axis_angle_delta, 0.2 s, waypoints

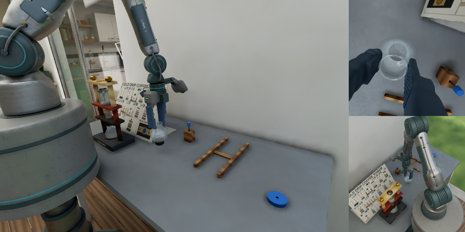R 375 -246 136, 0 0 -100, 99 -16 0, 41. Base. Camera -196 -686 423, 79 51 -34, 52 -85 -7

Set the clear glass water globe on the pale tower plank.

position: 0.0 -0.1 1.5; rotation: -0.84 -0.53 -0.13 0.1; gripper: 3.5
base: 0.0 0.1 0.0
